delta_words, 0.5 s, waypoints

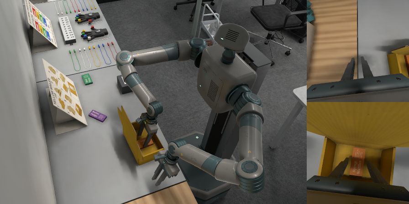R -9 1372 915, -24 97 -11, -43 0 90, 74. L 68 1309 629, -33 93 -18, -48 0 87, 24. Base. Camera 1427, 3 75 66, 100 -4 0

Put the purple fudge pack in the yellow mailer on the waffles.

R left 40 up 80 away 70 cw 8 tipright 3 L away 1 tipaway 1 B500500500
